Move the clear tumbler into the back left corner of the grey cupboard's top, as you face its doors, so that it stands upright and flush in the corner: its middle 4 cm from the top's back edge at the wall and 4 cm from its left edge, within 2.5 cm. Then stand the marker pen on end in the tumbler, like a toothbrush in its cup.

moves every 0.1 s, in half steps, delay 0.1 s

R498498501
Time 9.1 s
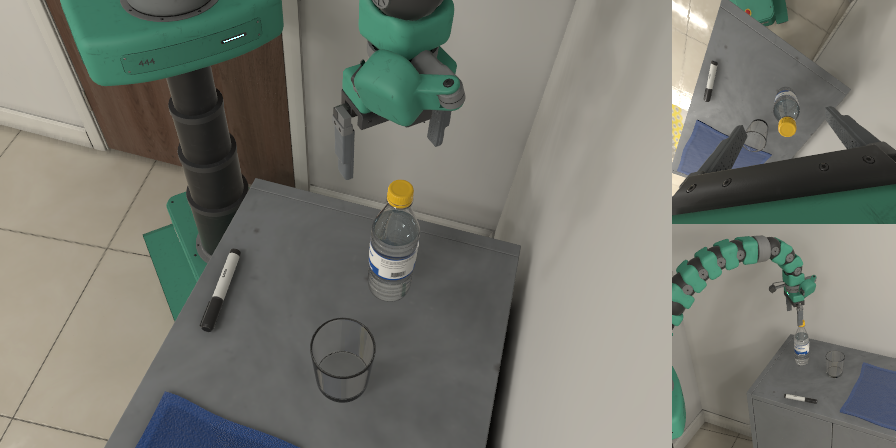C552 R515624374500600500589500545110e481537420

R498492479497498499500
R495486443494498496500
R488490413490496491500
R478502399484494489500
R469518398479492487500
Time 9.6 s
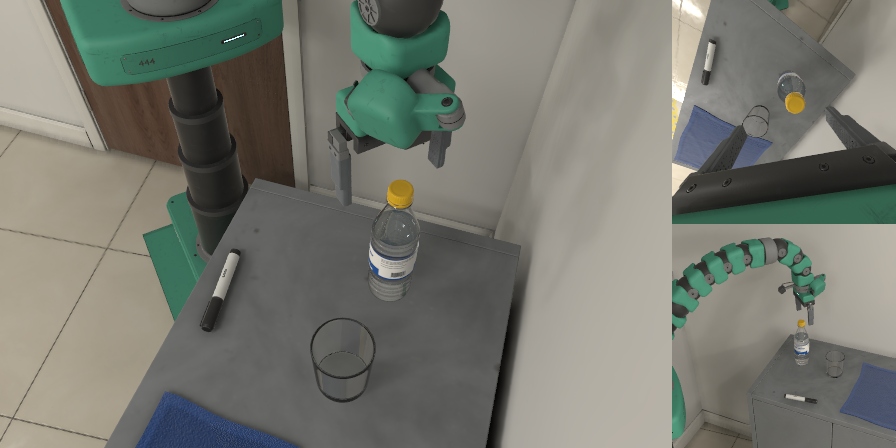C552 R513623357505600493588498548110e478541411

R462538408475490487500
R454560424475492487500
R452578445475492487500
R456588460475492487500
R461594476477492488500
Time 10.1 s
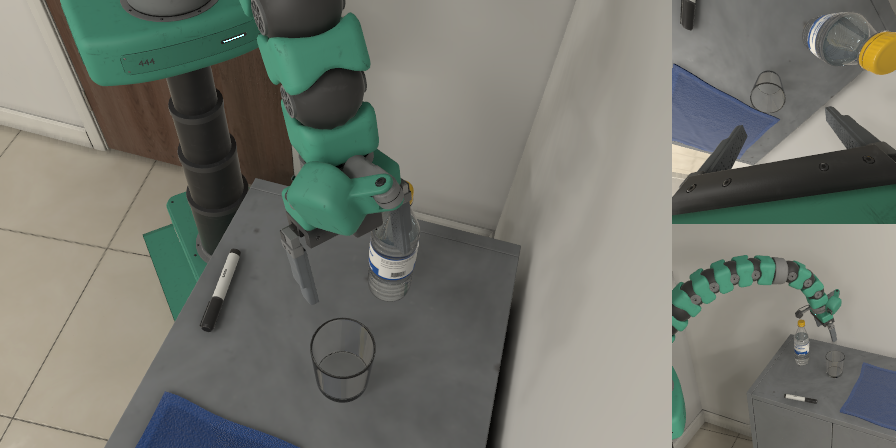C552 R503640338519595474583499555110e467550403

R470588487483494492500
R484576489489498496500
R495550493493500499500
R499522498497500499500
R499502503
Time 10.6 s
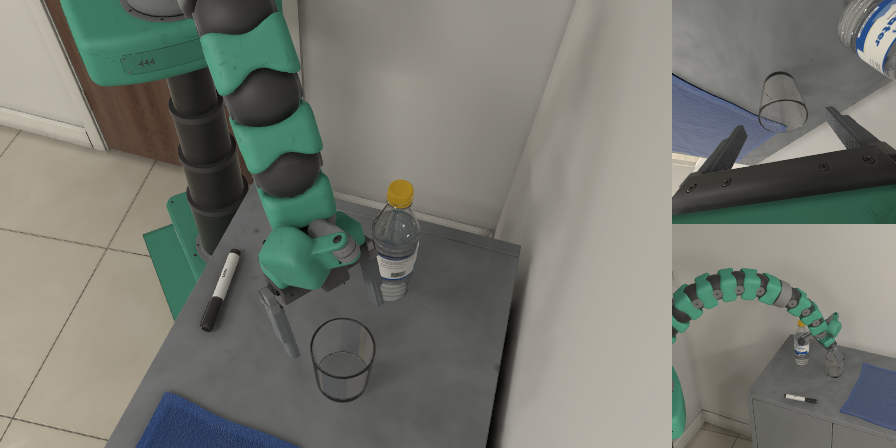C552 R499657334523591467582500557110e463559399

hold
hold
hold
hold
R499496503
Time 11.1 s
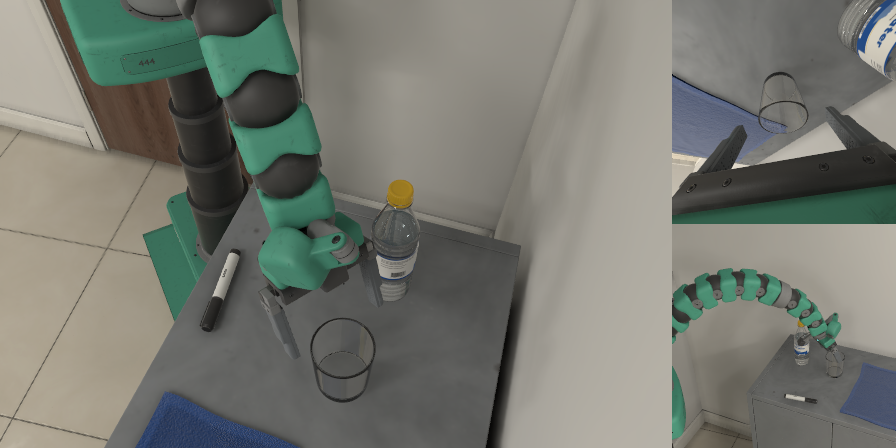C552 R499657335523591467582500557110e463559399

hold
R499496503
hold
hold
R506530489
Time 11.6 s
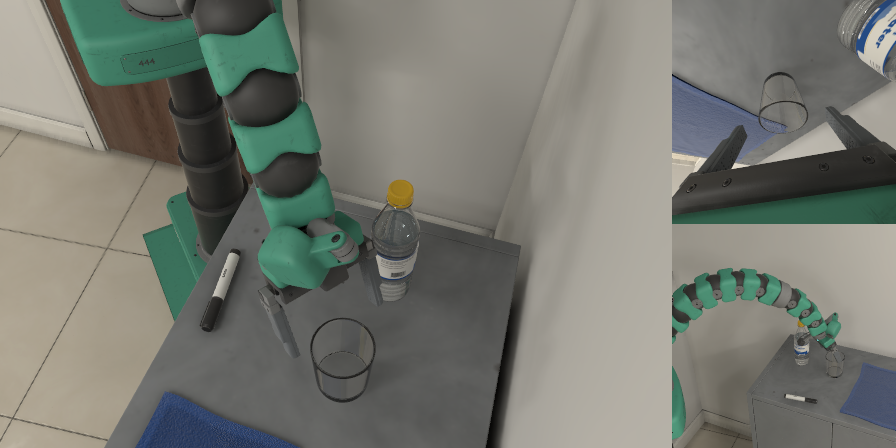C552 R498657335523591467582500557110e463559399

R511560476500500500497
R516570471
R514556477497500499500
R511544484
R508532488
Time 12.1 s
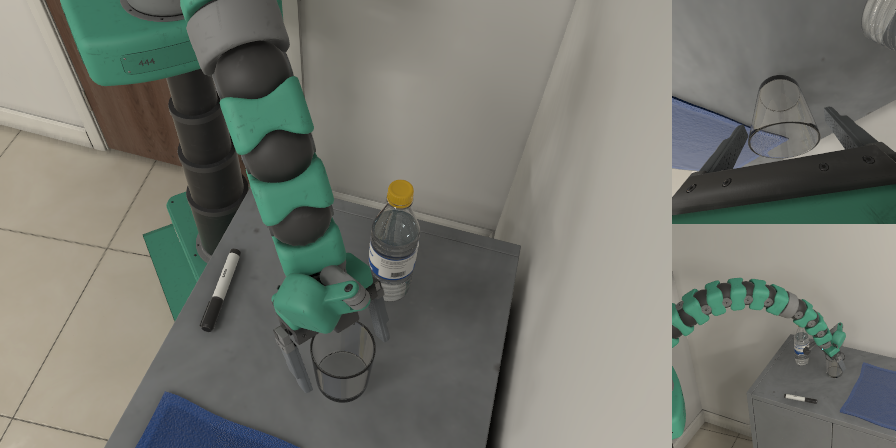C552 R502673329523591467582500557107e467574393

R504514494
hold
hold
hold
R498498501
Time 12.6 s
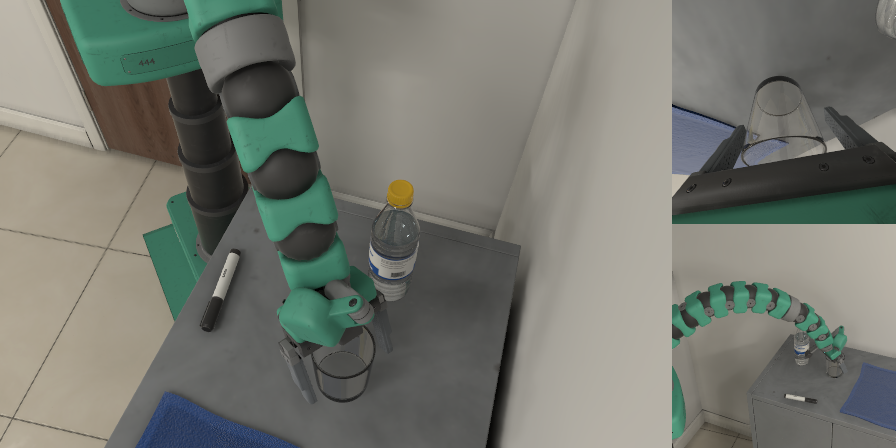C552 R503675328523591466582500557107e468576392

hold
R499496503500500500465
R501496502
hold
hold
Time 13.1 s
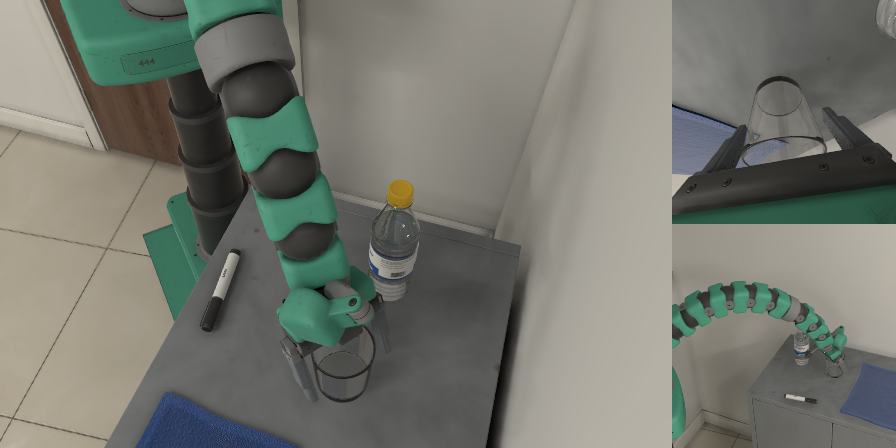C552 R503675328523591466582500557079e468576392

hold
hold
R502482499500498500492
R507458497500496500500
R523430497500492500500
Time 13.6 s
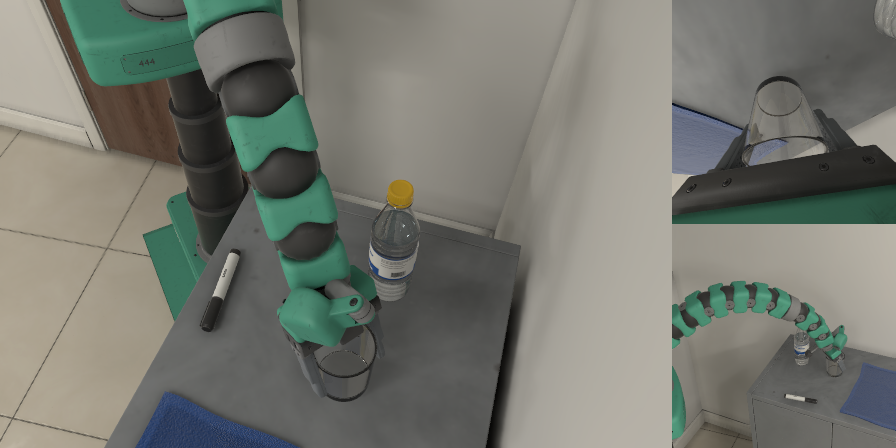C552 R503672328524591467581500559080e468574393

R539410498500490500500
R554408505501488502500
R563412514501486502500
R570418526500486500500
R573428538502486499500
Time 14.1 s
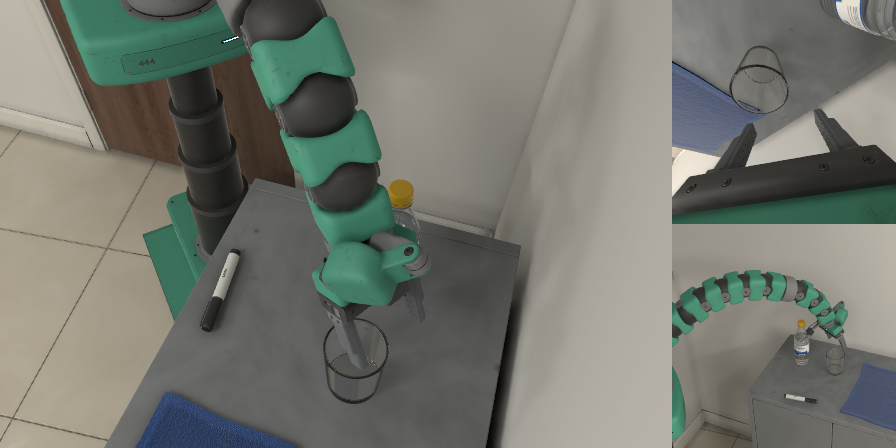C552 R518649330527591470574501567071e475562398

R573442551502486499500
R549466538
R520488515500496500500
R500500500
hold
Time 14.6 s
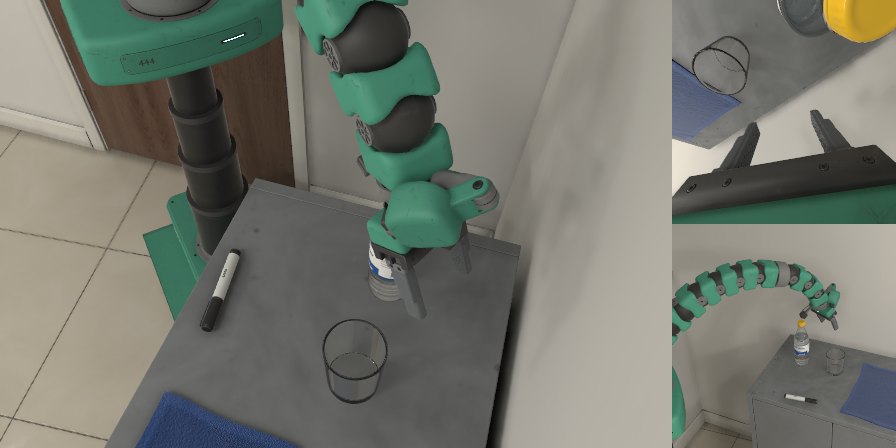C552 R528642337528592472569500572071e480557403

hold
hold
R496498500500500500504
R474506490500502500500
R449516479500504500520
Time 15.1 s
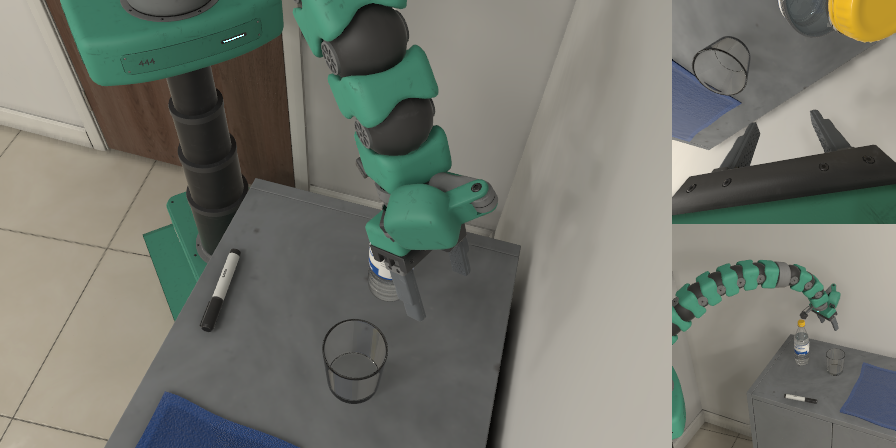C552 R526642337528592472570500572075e479557402

R428524479499506498500
R416526488499508498516
R410528504499510498500
R421528513498508501503
R447536514498506501500
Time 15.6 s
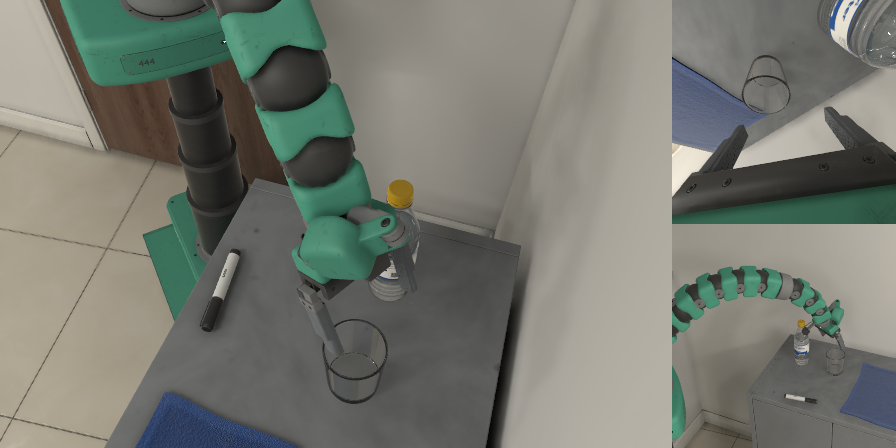C552 R505650334528591470574500567110e465557400

R474538505
R490528502
R497506499
R500496500500500500500
hold
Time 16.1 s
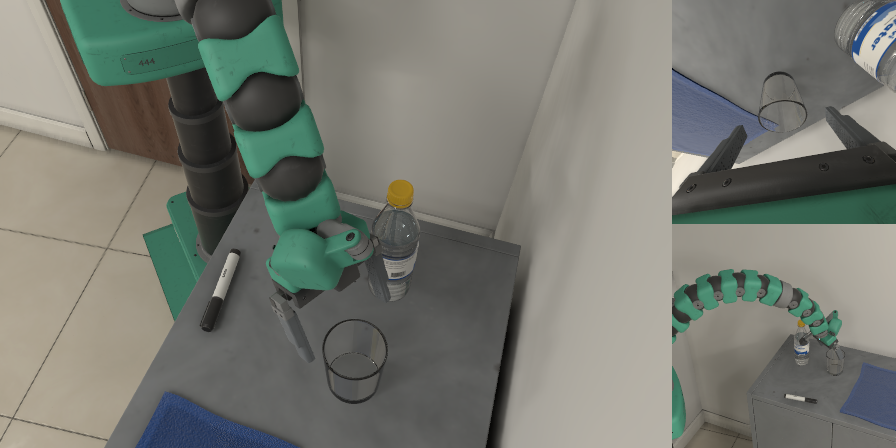C552 R502656334527591469575500566110e463560398

hold
hold
R501494502
hold
hold
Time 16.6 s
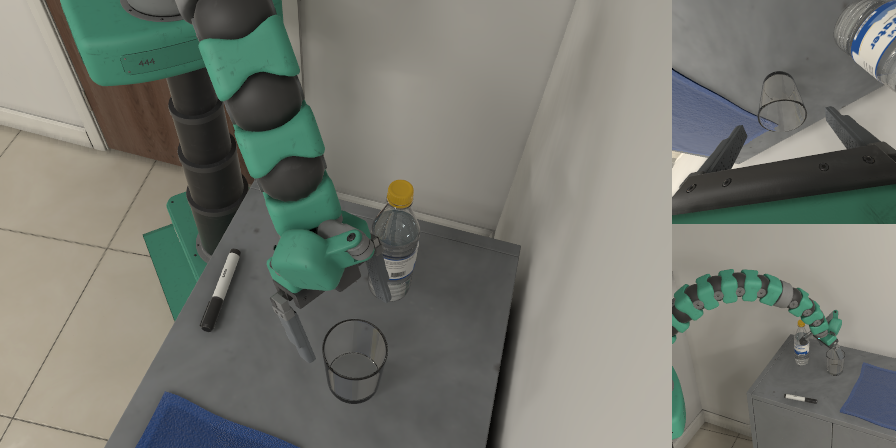C552 R502656334527591469575500566110e463560399

hold
R505530487
R513564475500500500497
R516576471
R514564481500500500496
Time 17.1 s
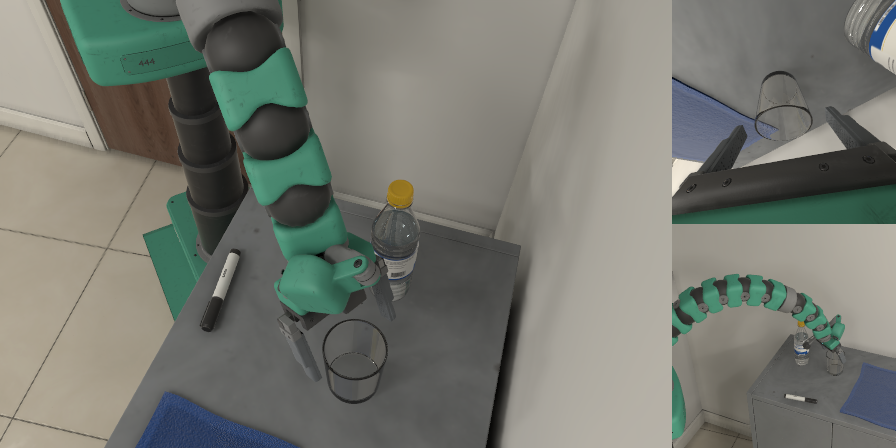C552 R504667330527591470575500566108e466570394

R513546484
R510534489
R503518497
R500502500
hold
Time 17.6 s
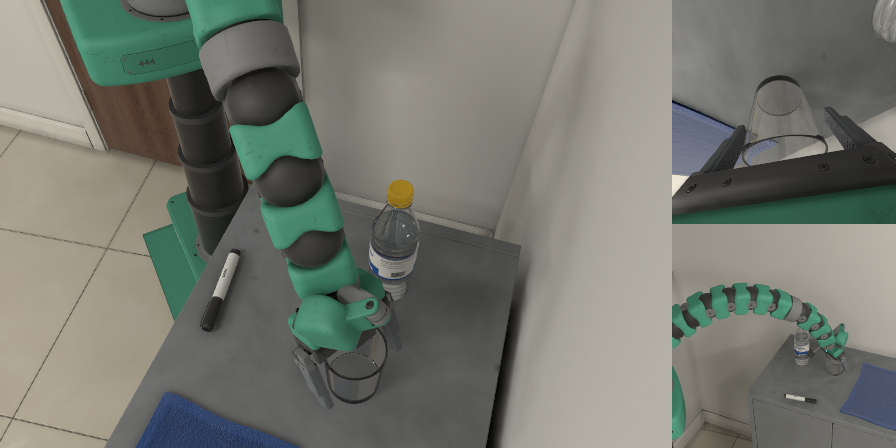C552 R507675327527591469575500566106e469578391

hold
R498496501500500500465
hold
hold
hold
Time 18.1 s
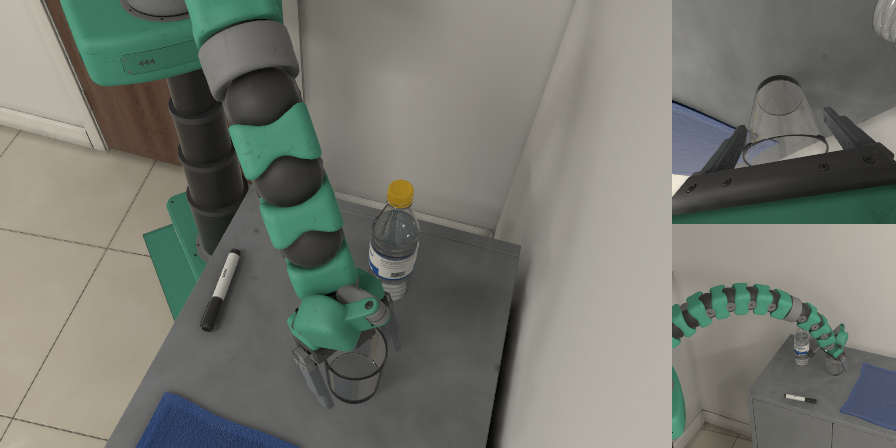C552 R507675327527591469575500566079e469578391

hold
hold
R502482499
R507456497
R520428496500498500500
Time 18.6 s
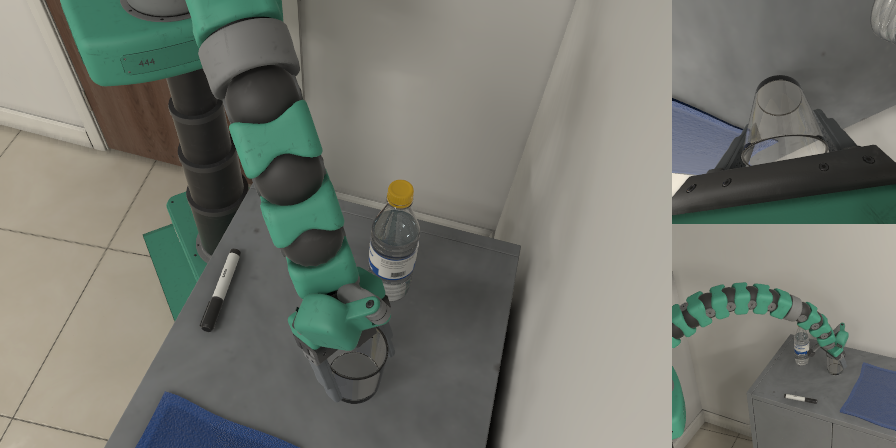C552 R507671327527591469575500566079e469576392

R534408498500496500500
R550402504498494501500
R560406517500494500500
R564416531500494500500
R567422543500492500500
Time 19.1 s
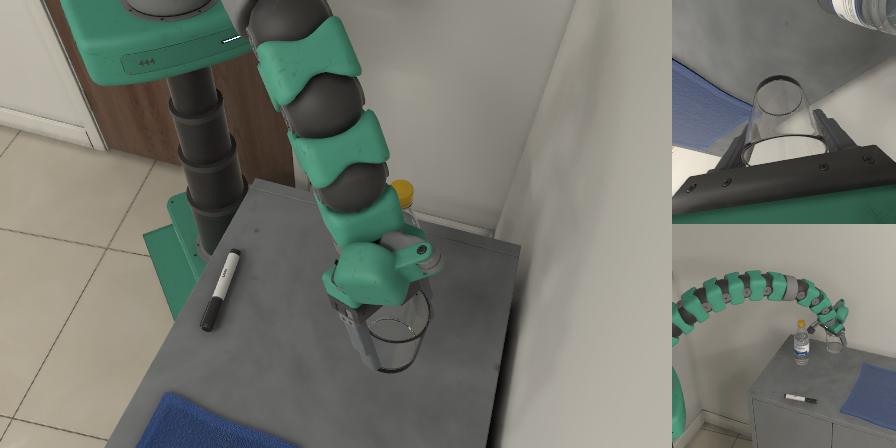C552 R520649330528591471572500569079e476563398

R572430556499492498500
R572444565499494498500
R570462574500494500500
R570476585500492500500
R563492588502492499500
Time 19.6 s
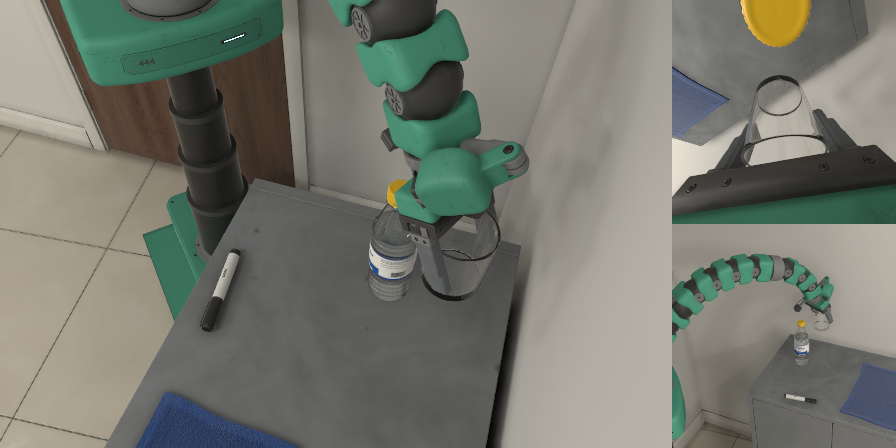C552 R539637349530591472568501574079e486552412

R559510590502492499500
R554534588501494502500
R547548582500494500500
R539562570500494500500
R529580557502494499500
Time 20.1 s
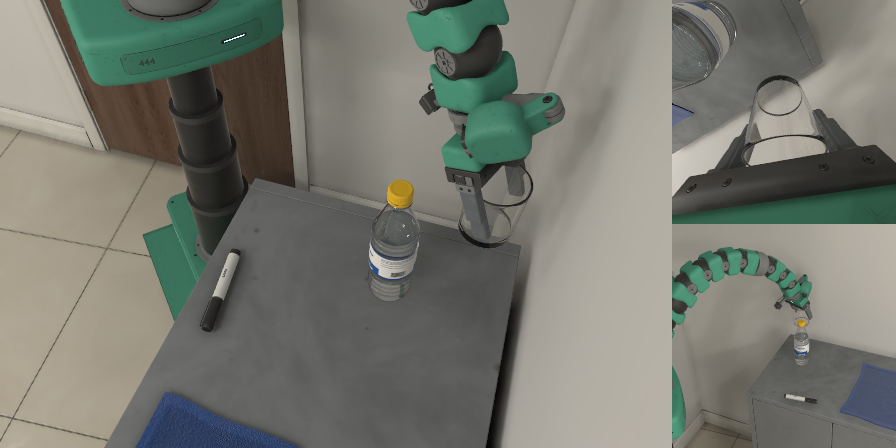C552 R552647371532591474563501578079e497553424

R523584542
R516582526500496500500
R510572513
R512554502
R510530498
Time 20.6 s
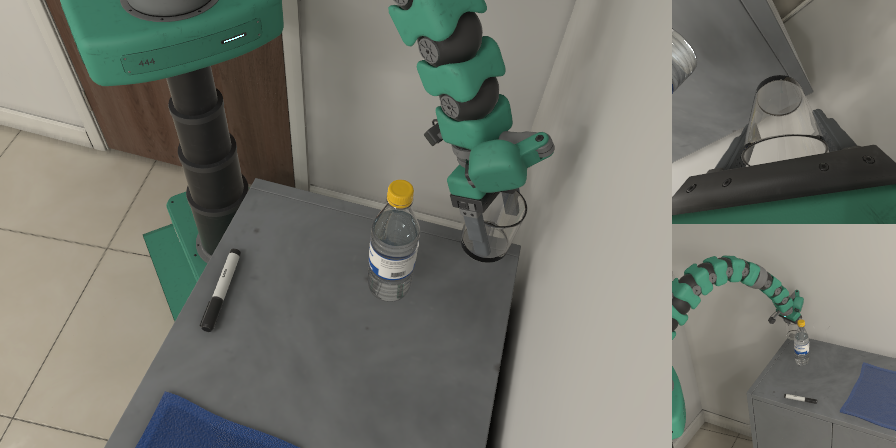C552 R557668377532591475561500579079e504566424

hold
hold
hold
hold
hold
hold
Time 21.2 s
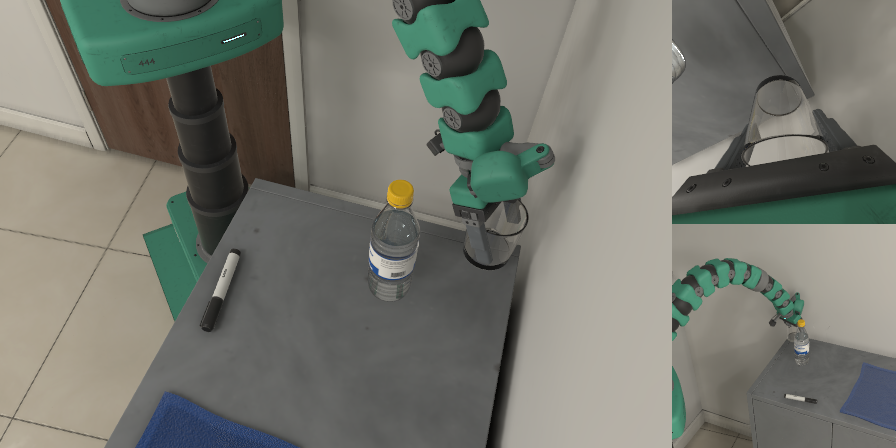C552 R558670377532591475561500579079e504568423

R498498501
hold
hold
hold
R503504501
R504514500
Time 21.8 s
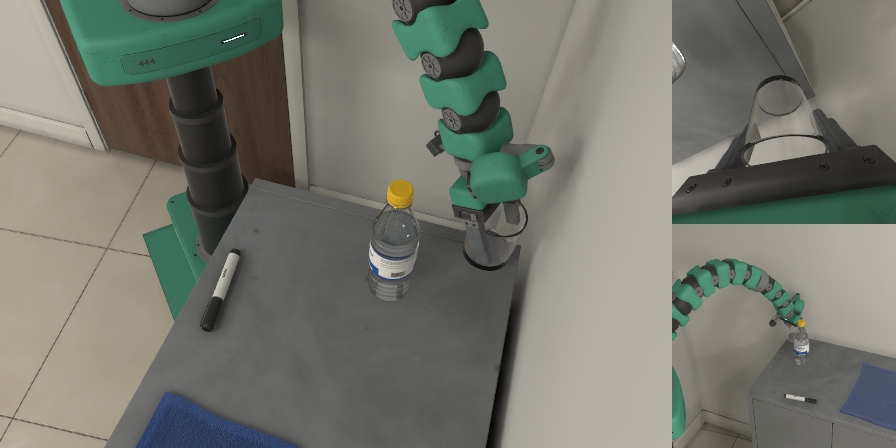C552 R558671376532591475561500579079e505569423

R504516500
R503512501
R501506502
R500506500500500500525
hold
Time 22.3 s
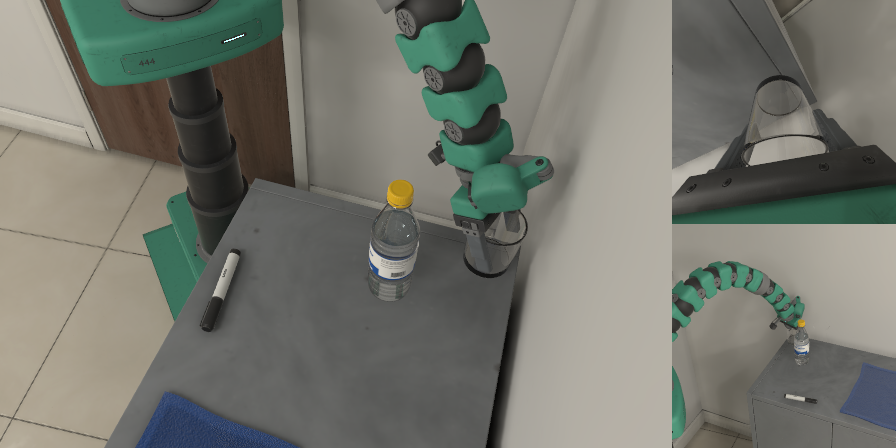C552 R559675376532591475561500579084e506572422

hold
hold
hold
hold
R487466516
R472440532
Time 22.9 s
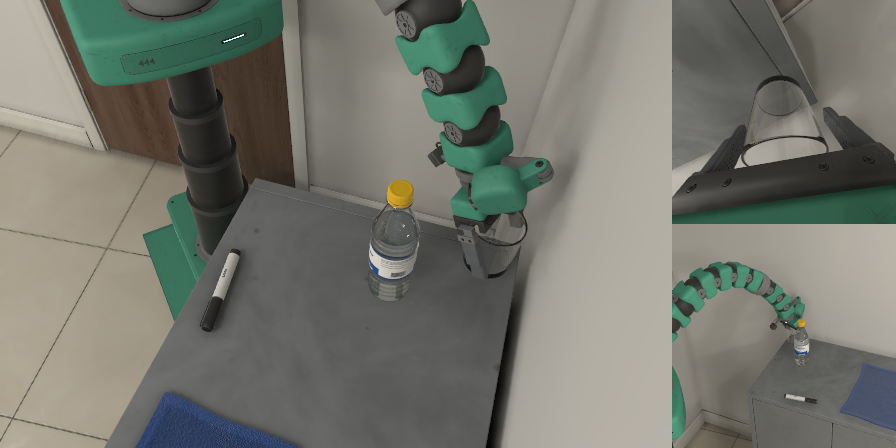C552 R558673377532591475561500579104e505570423

R453436553500504500500
R438456564503512501500
R421476569505524502500
R410488563509532505500
R405498548509536505500
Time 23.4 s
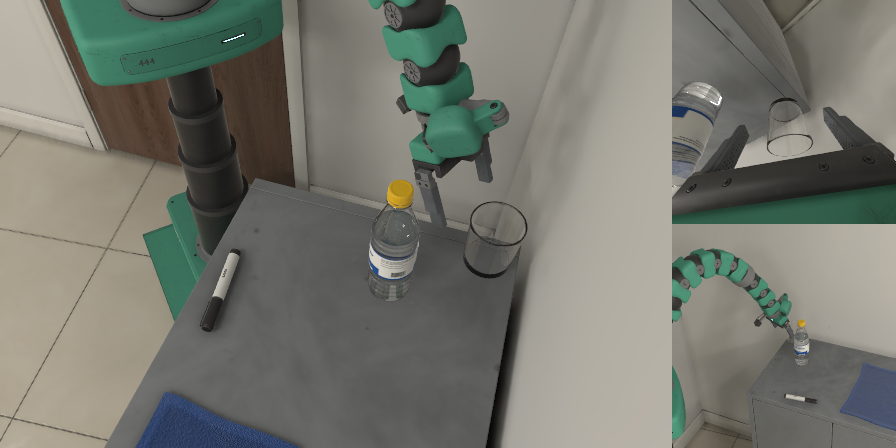C552 R540663393528592473572498569104e497554436

R405502533507538506493
R403508523507538506500
R404504511506540504483
R402504499504540505500
R405506491502538506488
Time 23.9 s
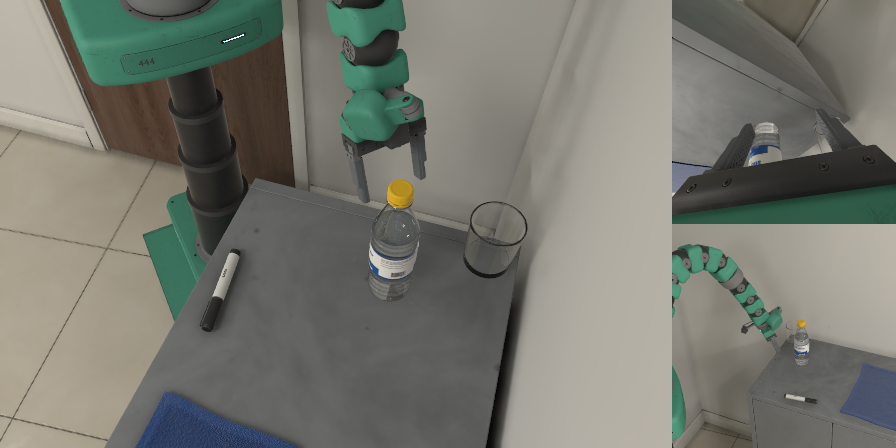C552 R515665397516594470591497540085e490550442

R403506483502538504500
R401504478502540504488
R400502471499540503500
R398502466497538503489
R394502461497536503500
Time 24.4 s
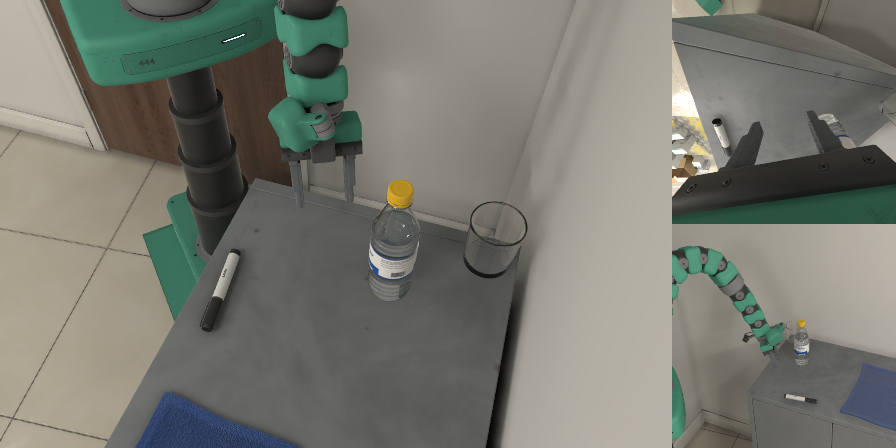C552 R489666389503594467600499507050e482551438

R393504459497534503496
R392506458497532503500
R397510460496526502500
R418522466496518502500
R440528474498510501500
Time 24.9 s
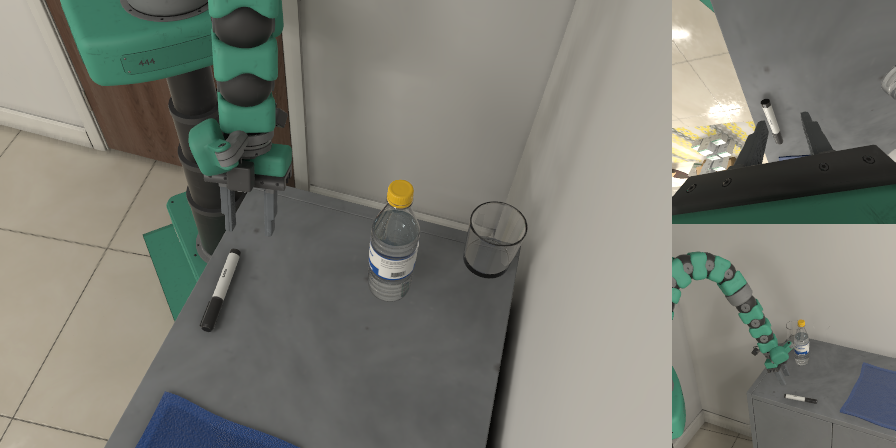C552 R463670378494594466598499482046e469554426

R469520485
hold
hold
R499498503
R498502501
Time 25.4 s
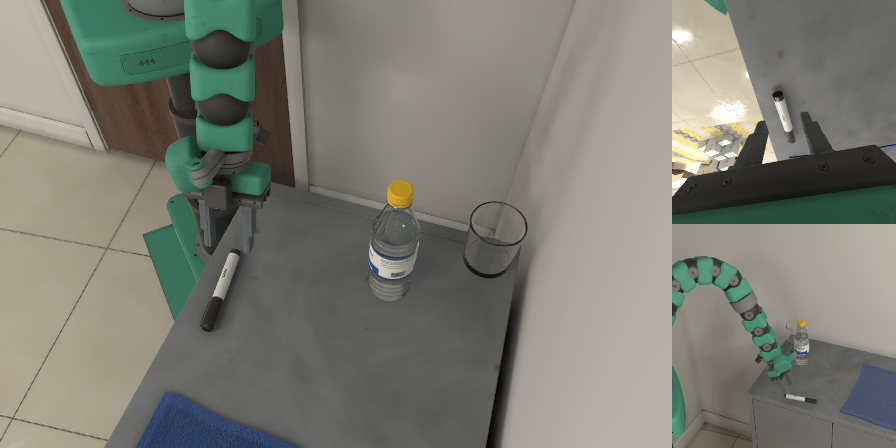C552 R460673375494594466598499481046e467556423

R497520497
R492538492
R493542490500498500500
R496534491
R498524494
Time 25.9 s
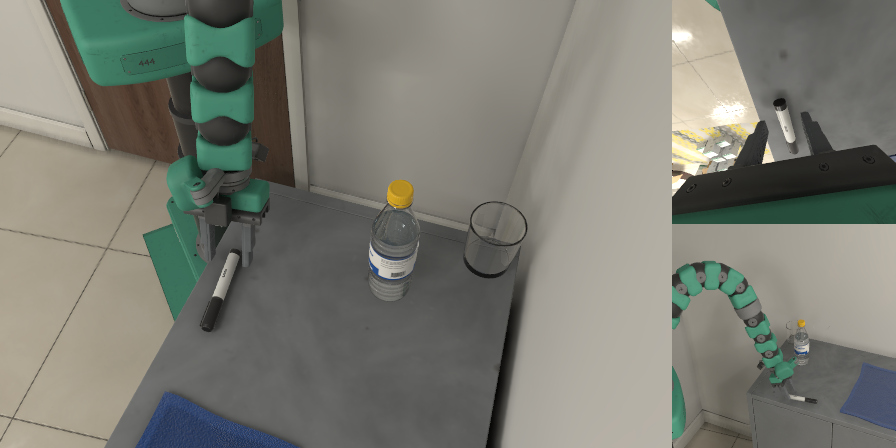C552 R459681373494594466598500481046e466563417

R499518498
R498508501
hold
R500498500
hold
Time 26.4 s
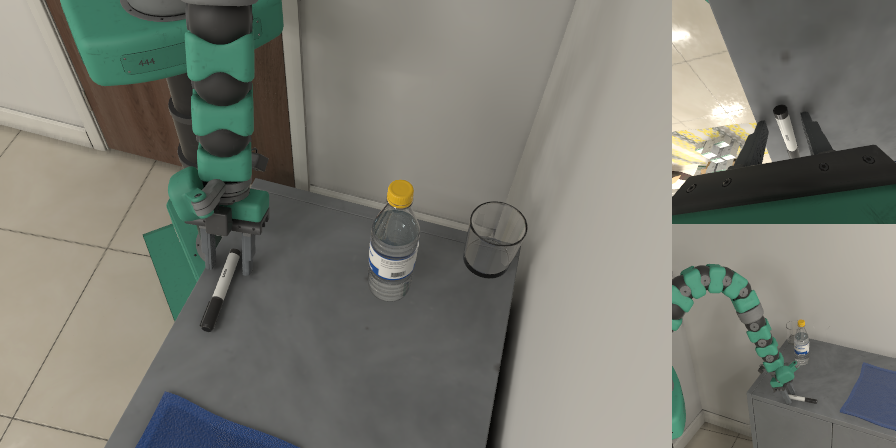C552 R458684373494594466598500481046e466566416

R501498502
R501496508
R505496515
R505492517500502500500
R503492512
R501492506
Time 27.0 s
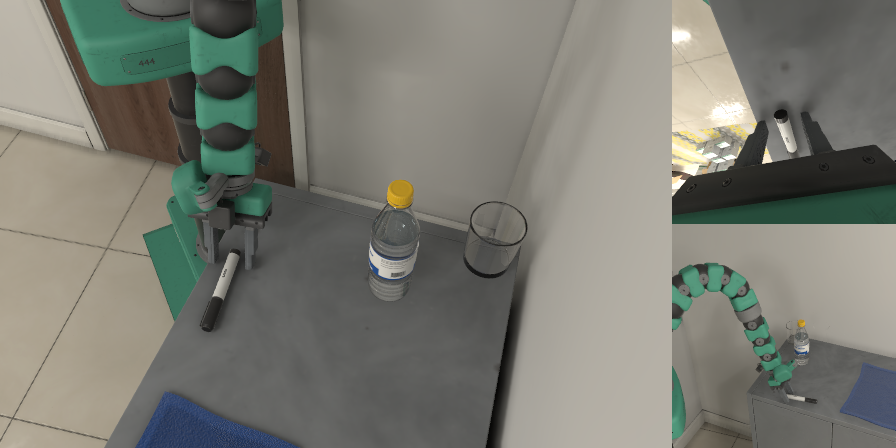C552 R459683376494594465598499481046e467565418

hold
R501498502
hold
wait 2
R498498501500500500463
hold
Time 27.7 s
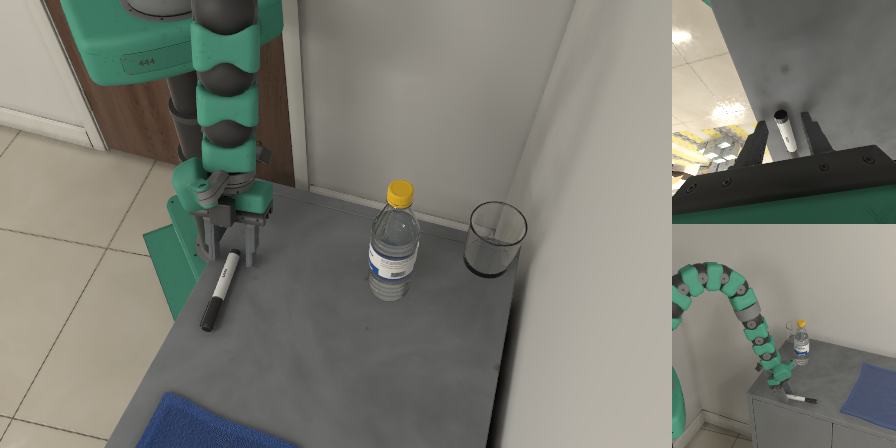C552 R459683376494594466598500481046e468564418

hold
hold
hold
hold
R501488502499494503493
R504470505498486505500
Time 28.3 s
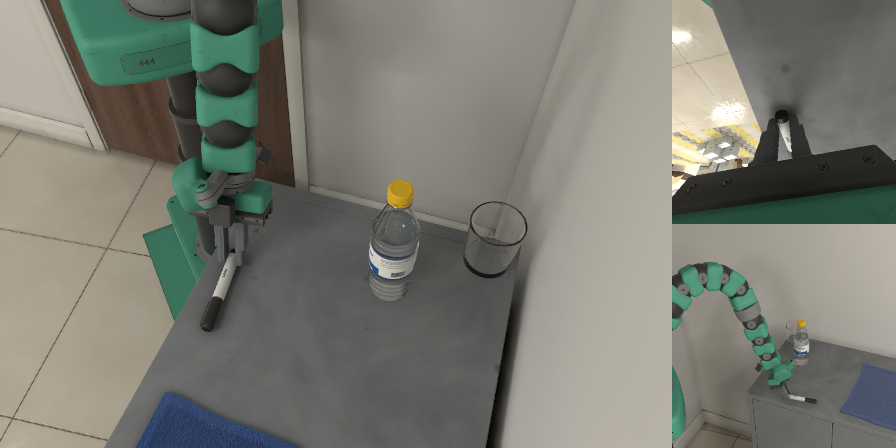C552 R459682376493594465598500482015e468564419

R505462507495470513500
R506466504492450521500
R510472502490438526500
R513470505490438526500
R515468513489438531500
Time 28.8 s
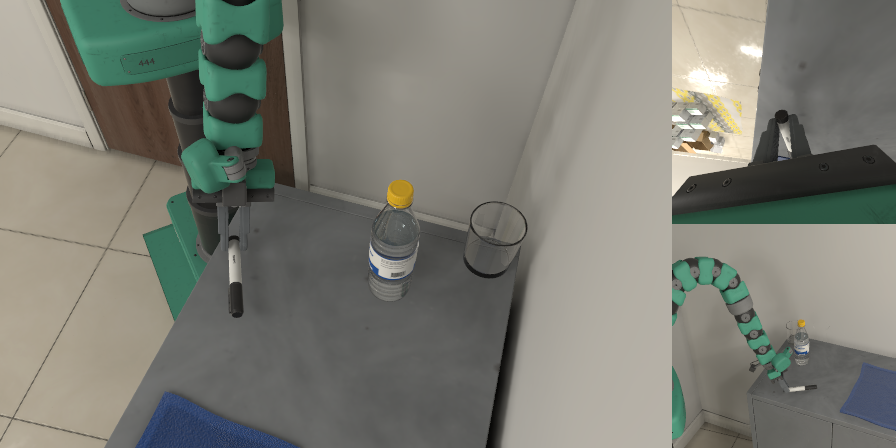C552 R462674377494589455595519525015e472559428

R520464515490438533500
R528460514488438533500
R531458515489442535500
R534460518488444538500
R540460517489442540500
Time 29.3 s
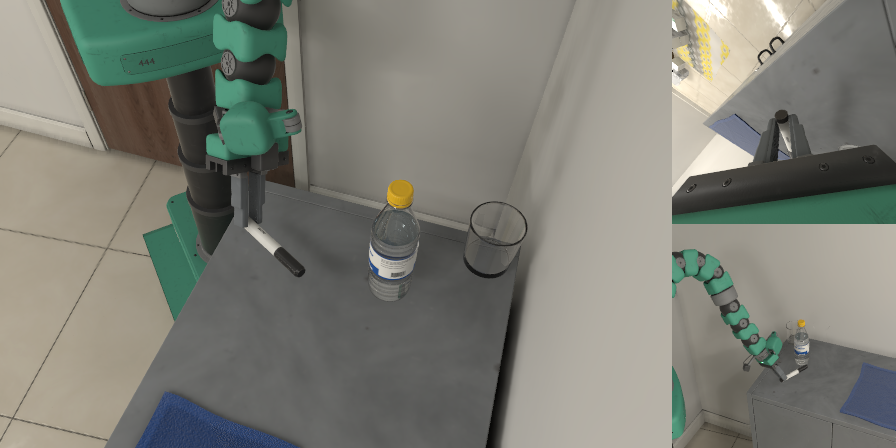C552 R469664382495582443557549566015e484559447

R547458517489444540500
R551456513488446542500
R555456511489446544500
R559456509487448545500
R564456507488450547500
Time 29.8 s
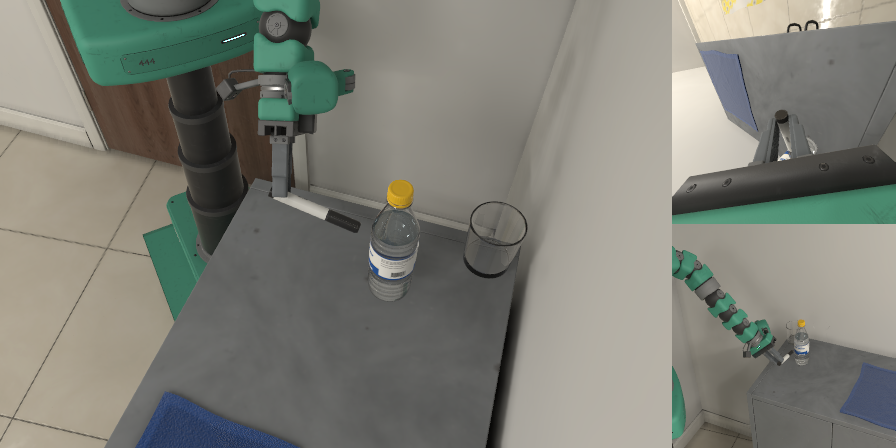C552 R483654386497573431495569573015e496562471

R570456505488452547500
R575454498488452549500
R578454494487454551500
R585456489486456552500
R590456487486456552500
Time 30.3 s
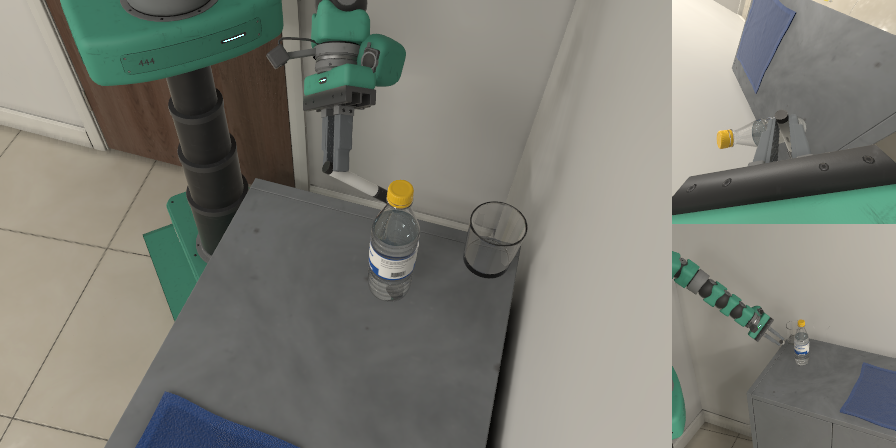C552 R503642386498562422436560549015e503563484

R595458483487460551500
R599460477488462549500
R601464471489466544500
R597466468489472540500
R598470464491476534500
